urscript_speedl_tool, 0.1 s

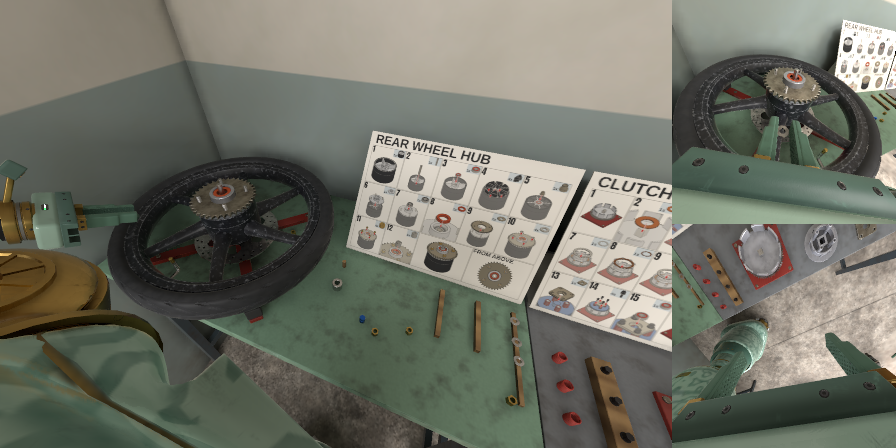R 522 189 -166, 0 100 1, 82 0 -57, 110. L -415 341 371, 68 42 60, 66 1 -75, 17. Base. Head 35 45. Camera 530, 0 71 71, 100 0 0

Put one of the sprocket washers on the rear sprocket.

speedl(in_tool([0.000, 0.000, 0.000, 0.00, 0.00, 0.00]), a=5) # right
rq_move(0) # right
speedl(in_tool([0.117, -0.032, 0.186, -0.25, -0.03, 0.10]), a=5) # left
rq_move(233) # left
set_base([0.000, 0.000, 0.00])
set_head([0.00, 0.00])
